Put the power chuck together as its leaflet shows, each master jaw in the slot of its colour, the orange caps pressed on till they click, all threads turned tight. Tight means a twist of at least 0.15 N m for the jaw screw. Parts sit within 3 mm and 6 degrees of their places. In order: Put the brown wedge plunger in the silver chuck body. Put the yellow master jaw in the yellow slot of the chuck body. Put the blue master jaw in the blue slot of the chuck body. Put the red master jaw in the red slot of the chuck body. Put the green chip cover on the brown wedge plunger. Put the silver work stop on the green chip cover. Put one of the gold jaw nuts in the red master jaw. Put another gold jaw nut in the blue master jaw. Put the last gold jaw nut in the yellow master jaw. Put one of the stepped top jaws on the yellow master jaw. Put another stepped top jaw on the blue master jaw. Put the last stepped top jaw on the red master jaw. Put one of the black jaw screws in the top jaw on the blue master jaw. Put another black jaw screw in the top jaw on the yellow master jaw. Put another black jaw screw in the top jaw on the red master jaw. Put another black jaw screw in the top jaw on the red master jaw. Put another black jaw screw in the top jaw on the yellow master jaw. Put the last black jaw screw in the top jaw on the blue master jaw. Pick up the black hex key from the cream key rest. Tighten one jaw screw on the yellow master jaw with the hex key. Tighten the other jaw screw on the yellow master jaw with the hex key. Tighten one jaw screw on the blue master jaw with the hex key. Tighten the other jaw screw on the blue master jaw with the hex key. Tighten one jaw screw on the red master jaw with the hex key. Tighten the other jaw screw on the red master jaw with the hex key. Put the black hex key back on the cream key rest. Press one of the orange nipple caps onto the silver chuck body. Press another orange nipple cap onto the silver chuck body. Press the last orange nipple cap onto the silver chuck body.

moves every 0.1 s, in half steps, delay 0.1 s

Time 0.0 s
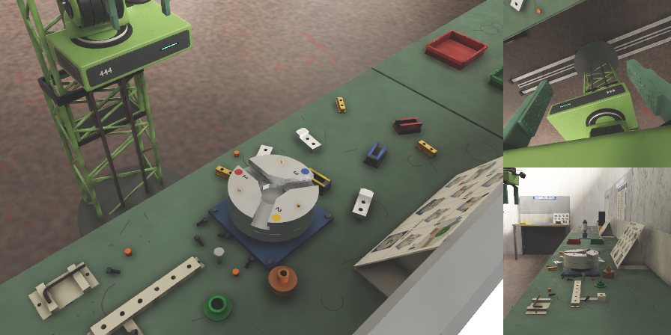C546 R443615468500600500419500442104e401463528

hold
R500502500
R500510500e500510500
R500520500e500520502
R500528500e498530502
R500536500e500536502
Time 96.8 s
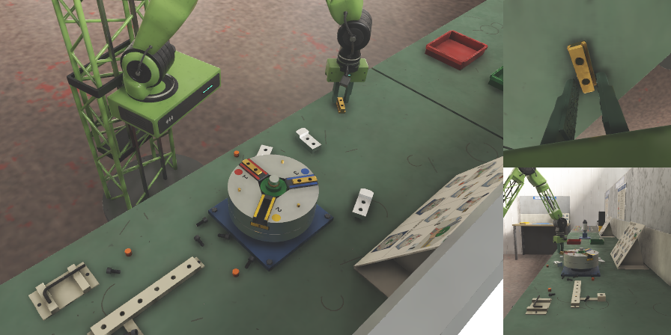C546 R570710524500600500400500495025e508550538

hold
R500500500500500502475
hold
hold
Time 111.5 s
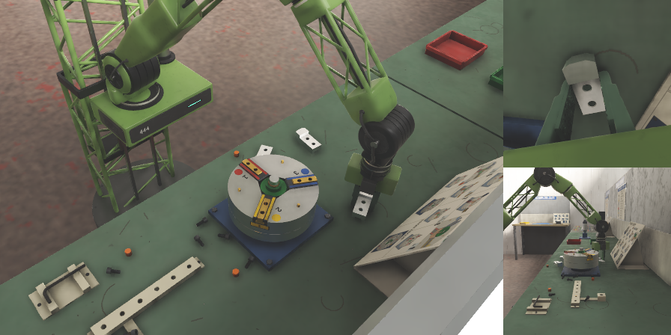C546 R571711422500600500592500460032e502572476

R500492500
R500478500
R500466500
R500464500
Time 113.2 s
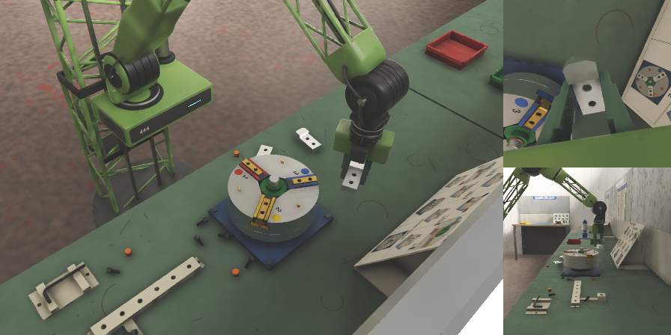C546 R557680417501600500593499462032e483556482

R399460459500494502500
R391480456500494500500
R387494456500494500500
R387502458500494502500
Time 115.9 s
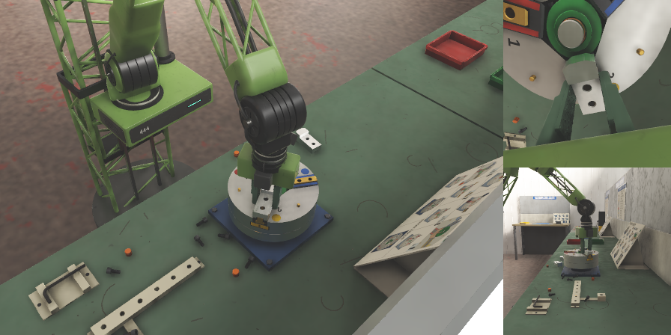C546 R511683399500600500596500470032e458549475

hold
hold
R502500500500500500510
R502500500500500500507
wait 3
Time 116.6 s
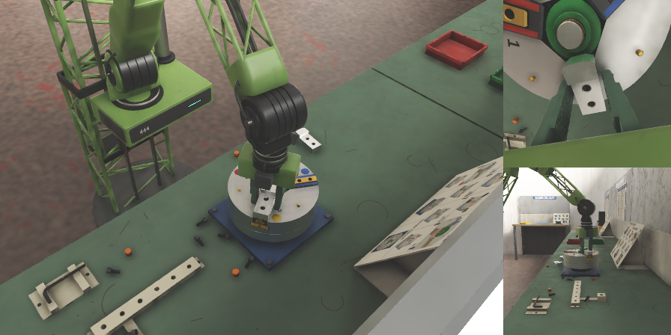C546 R511683399500600500596500470039e459549475

hold
hold
hold
R498500500
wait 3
R500480500
R500462502
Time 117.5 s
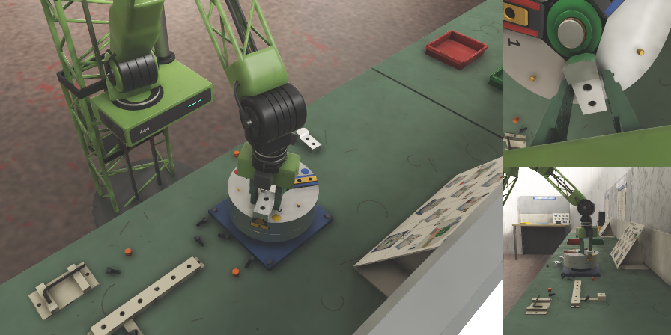C546 R511683399500600500596500470039e459549475

R499456520
R500464542500500500503
R501476575
R501488603500500500503
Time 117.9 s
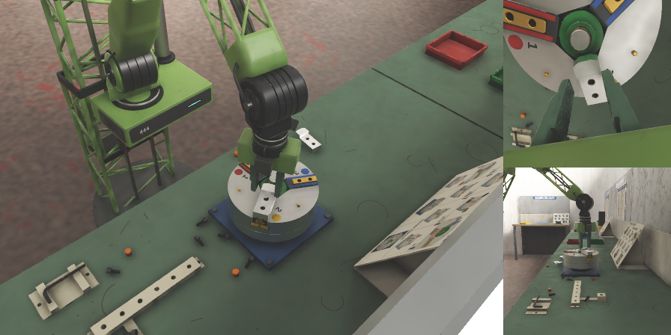C546 R511675403500600500596500470040e456546481

R501496619
R499500619
R499514617
R502530613
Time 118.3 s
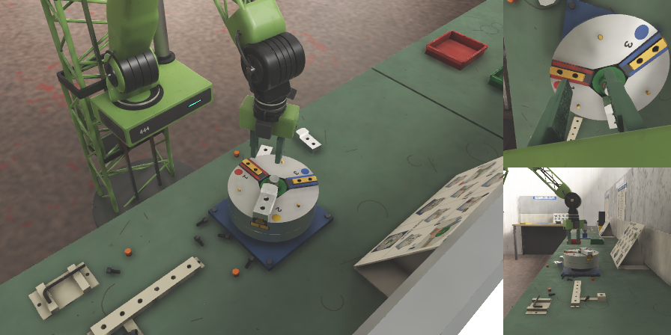C546 R511673427500600499595500470043e452538496

R502554601
R499574589502500500503
R499588575
R501584565
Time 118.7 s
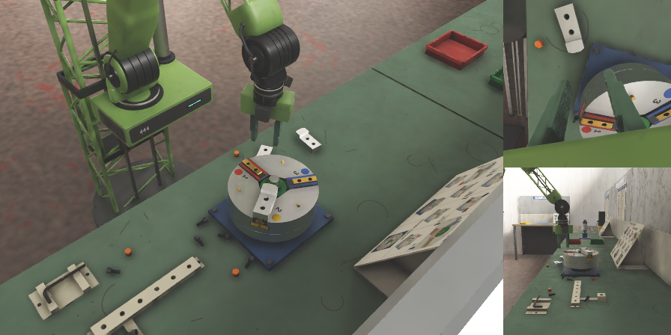C546 R511684449500600499595500470043e454537504

R501566549
R500544530
R500520516
hold
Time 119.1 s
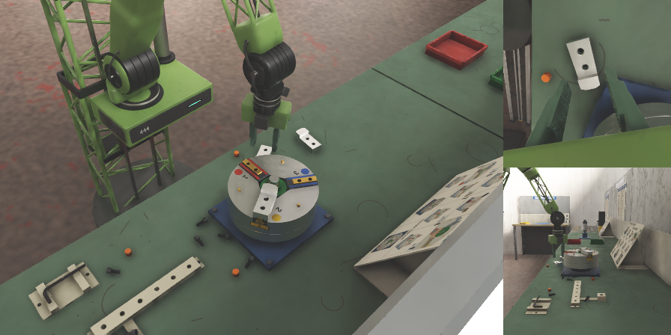C546 R511698459500600500595500470046e462540502

hold
hold
R498520500
R498538500
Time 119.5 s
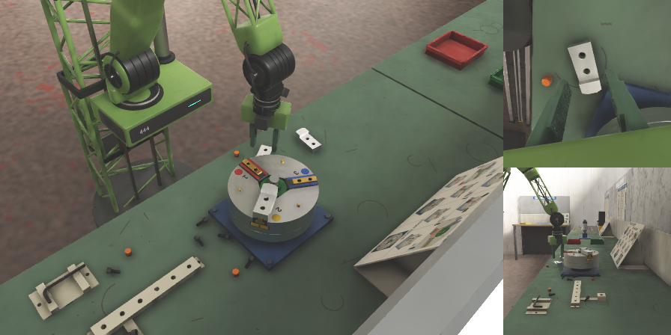C546 R511699460500600500596500470046e462540502

R500546498
R500540500
R500534500
R500526500
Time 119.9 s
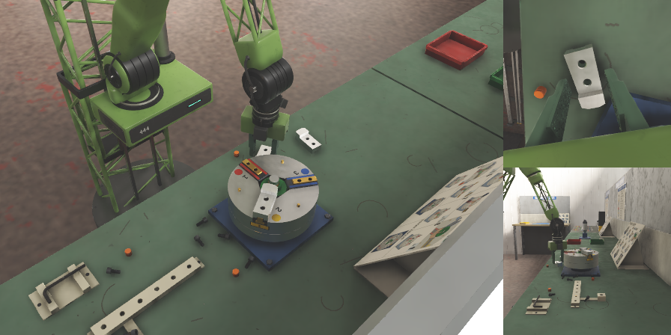C546 R511709460500600500596500470046e468544497

R498512500
hold
R500500500
R500500500500500498460
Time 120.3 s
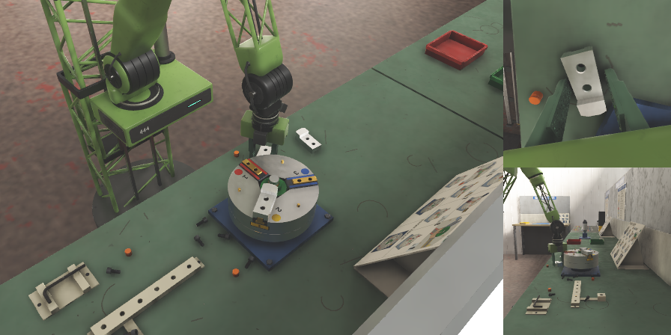C546 R510711460500600500596500470046e470545495

R500500500500500498460
R500500500500500500460
R500500502500500500465
hold
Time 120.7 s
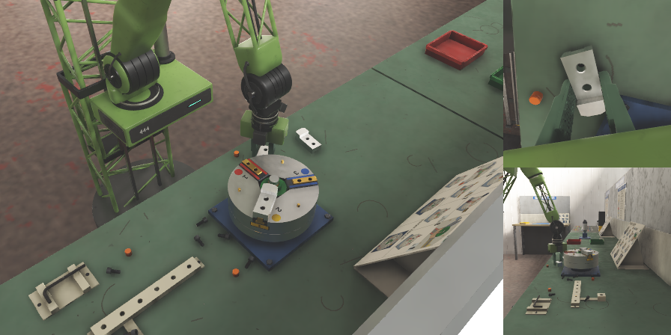C546 R511711460500600500596500470032e470545495

hold
R500498498
R500486498
R500472500
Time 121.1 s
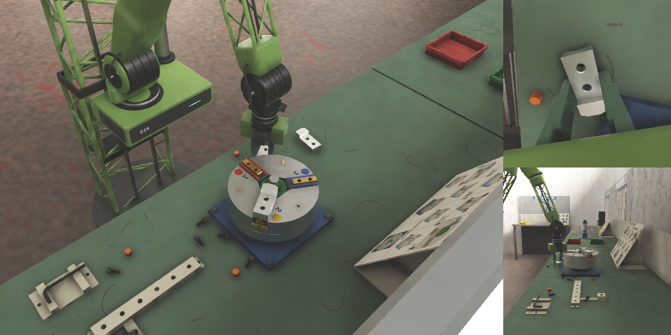C546 R510711460501600500595499470032e470545495

R500464502
R500466500
R500478500
hold
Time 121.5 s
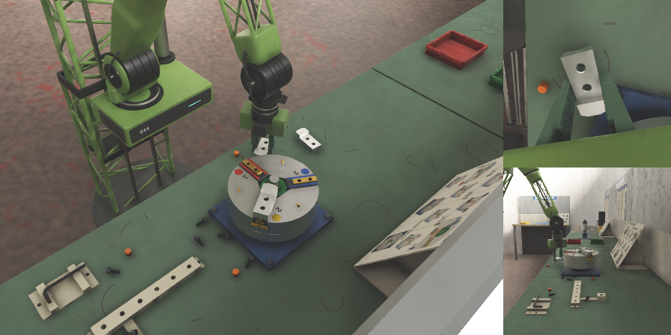C546 R510704460501600500595499470032e465542499

hold
hold
R503482492500506500500
R508460483500512500500
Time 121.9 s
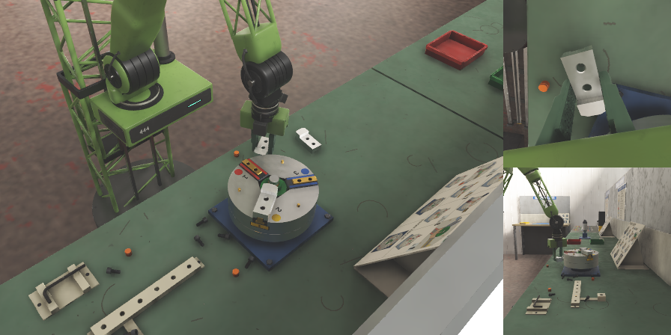C546 R510703460501600500595499470032e465542499

R512430473500518500500
R515410464500524502500
R518398456500530502500
R522400449500536500500
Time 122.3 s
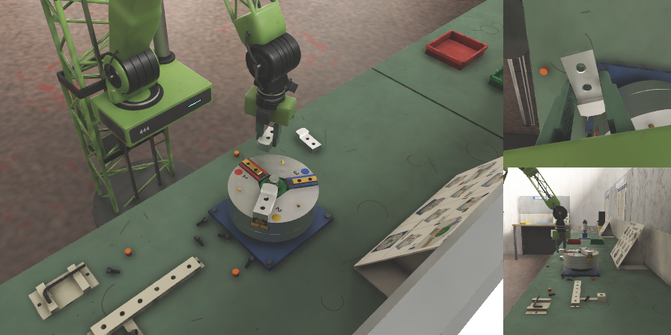C546 R513687453500600500590500456032e458538504

R528416431500546500500
R537436414500558500500
R545466399500568500500
R546490393500572500500
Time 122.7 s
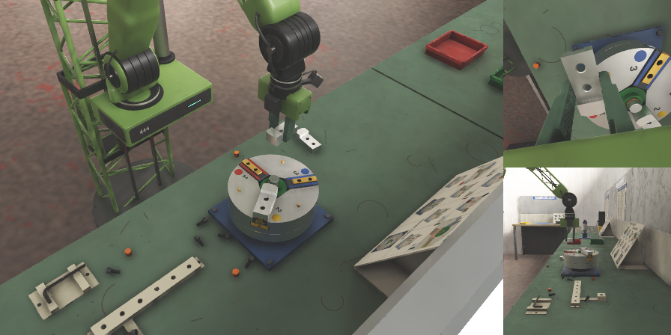C546 R520671438500600500567500426032e454537504

R543516399500568500500
R539532411498560500500
R524538445498538500500
R511536477498516500500
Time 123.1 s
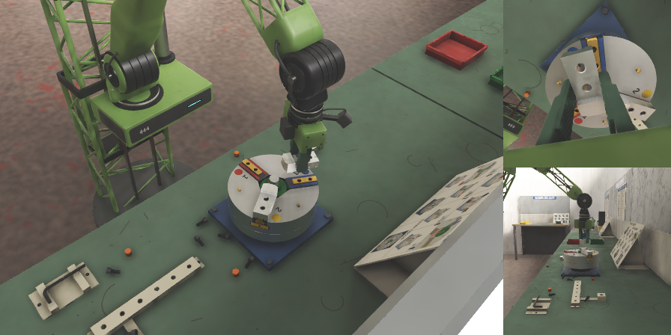C546 R529674418500600501526501403032e463545489

R501524494498506500500
R500510498500502500500
R500504500
hold
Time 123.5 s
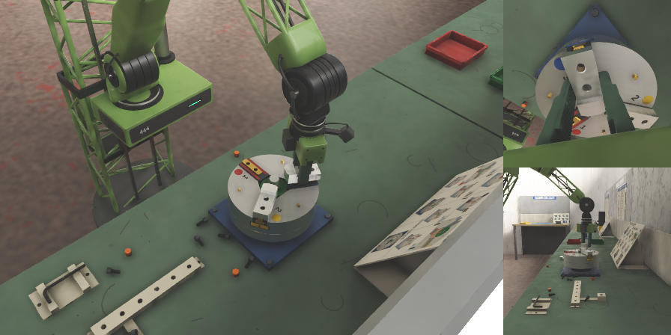C546 R529679416500600500521500402032e466547485

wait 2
R500502500
R500506500
R500510500
R500512500
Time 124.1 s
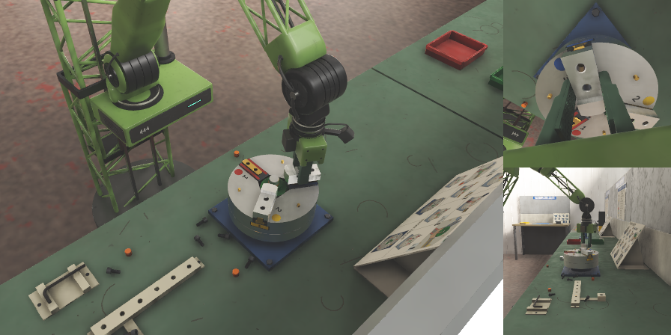C546 R529679416500600500522500402032e466548485

R500512500
R500510500
R500510500
R500508500
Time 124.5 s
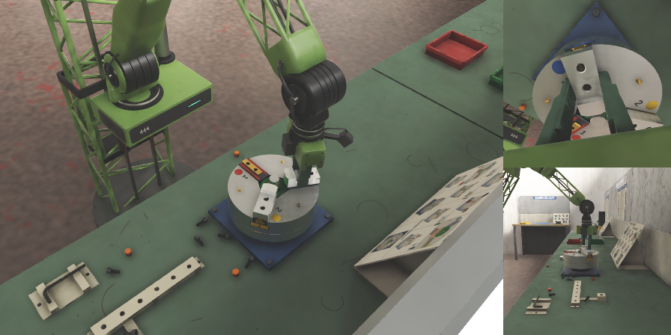C546 R529682416500600500522500402032e467549484

hold
R500500500
hold
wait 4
R500500500500500500510
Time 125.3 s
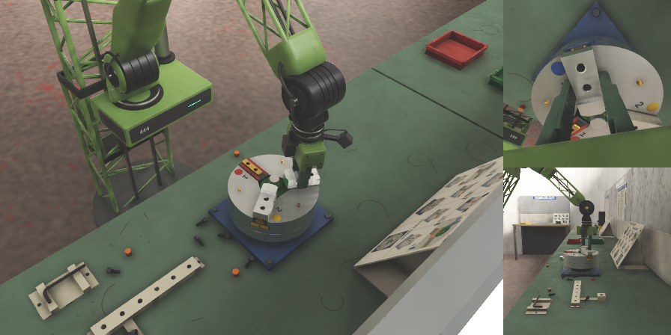C546 R529683416500600500522500402032e468549483

R500500500500500500507
hold
hold
hold
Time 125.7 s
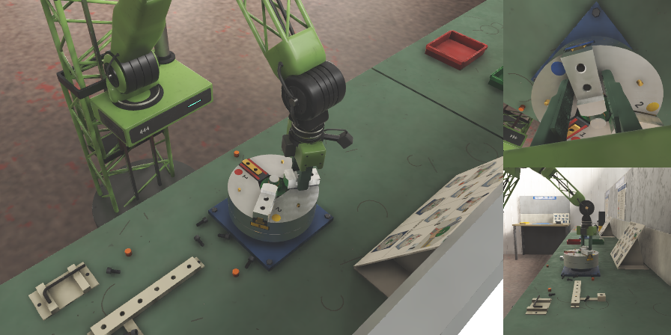C546 R529683416500600500522500402039e468549483

hold
R500482500
R499464504500498500500
R502458516498486500500
R508468531500470500503
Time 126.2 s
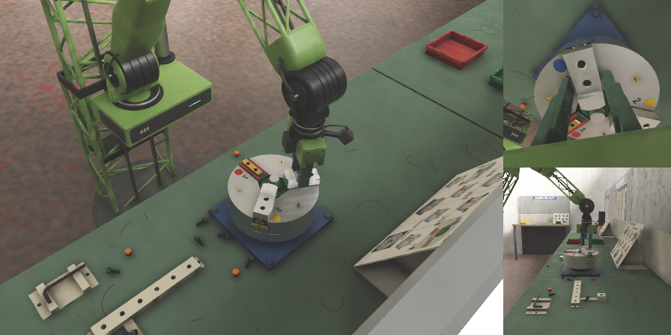C546 R529679416500600500522500402039e466547485

R512488556500448500500
R516504575500430500500
R518512587500422500500
R518514587500420500500
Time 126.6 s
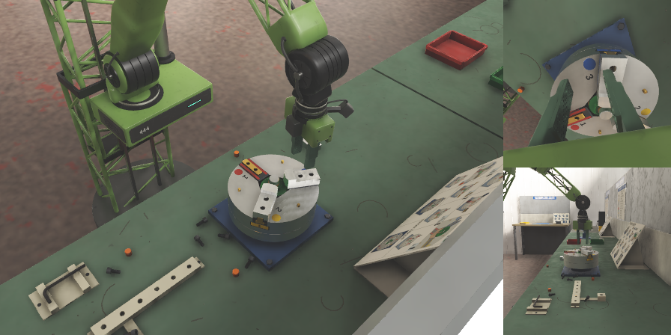C546 R531675427500600500555500416042e465544493

R518512587500420500500
R518516587502420500503
R518520587502418500500
R516526587502418500500
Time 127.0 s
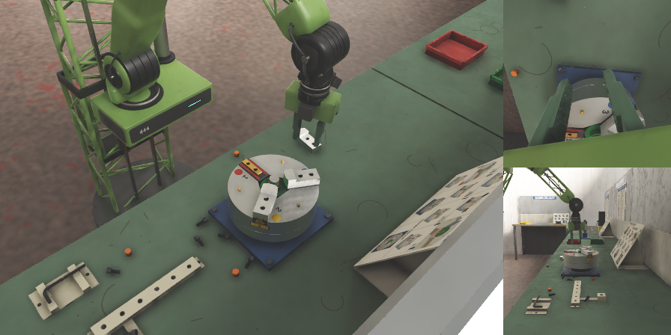C546 R535679446500600500593500462043e466541502

R518540587500420498500
R518554587500422498500
R516564583502424500500
R514568573502432500500
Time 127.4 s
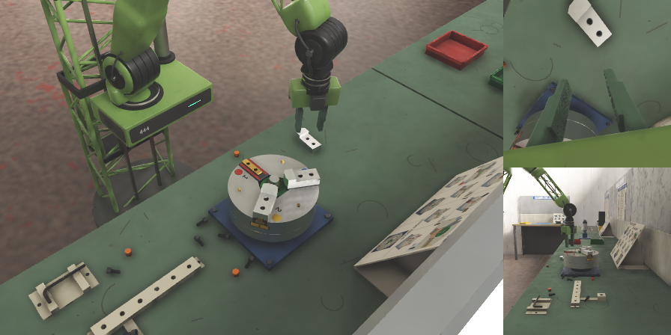C546 R539687465501600500598500521045e470541509

R510556556500448500500
R507536537500466500500
R505516519500482500500
hold
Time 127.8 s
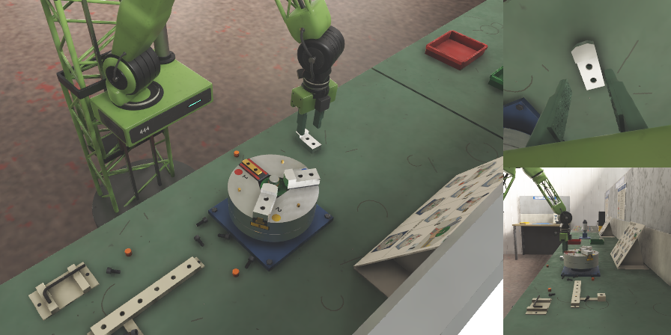C546 R541699477500600500582500558045e479544511

hold
hold
R498520500
R498538500500502498500
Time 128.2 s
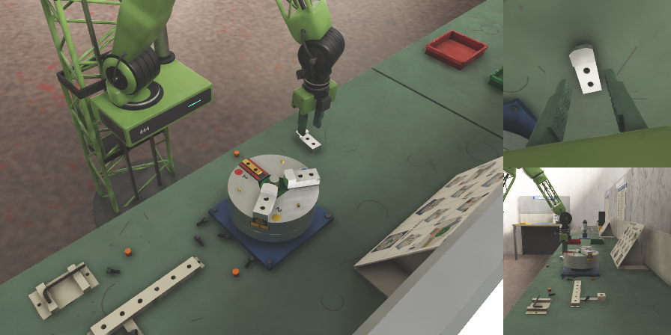C546 R542699478500600500580500560045e479544511

R500546498
R500540498500502500500
R500534500
R500528500
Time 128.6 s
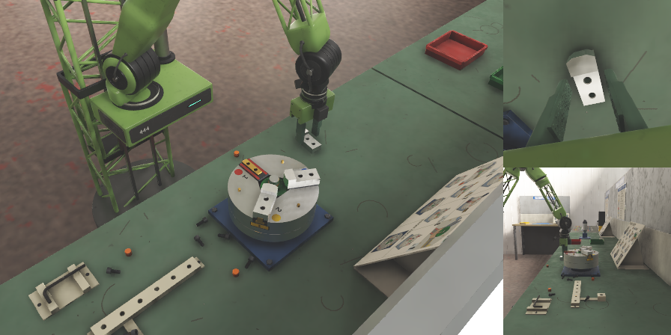C546 R541708478500600500581500559045e485548508

hold
R500504500
hold
R500500500500500500460
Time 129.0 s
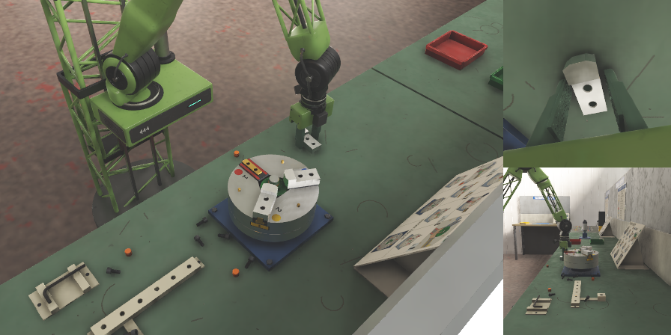C546 R541711478500600500581500559045e487550506

R500500500500500500460
R500500500500500500460
R500500500500500500468
hold
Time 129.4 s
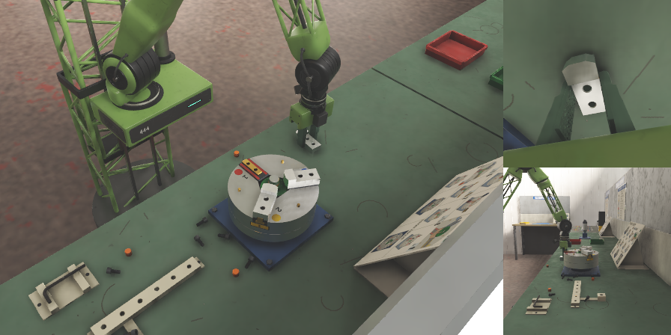C546 R541711478500600500581500559032e487550506

hold
R500492500
R500478500
R500466500
R500464500
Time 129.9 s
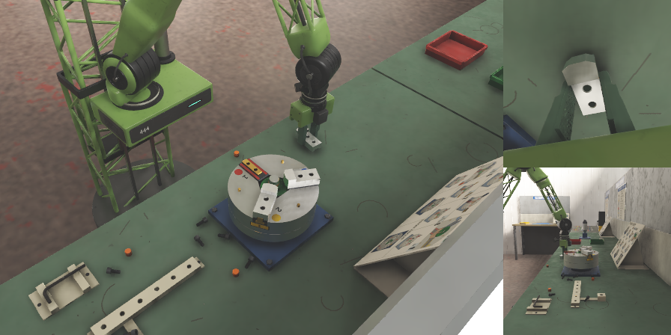C546 R541708478500600500581500559032e486549507

R500472500
hold
hold
hold
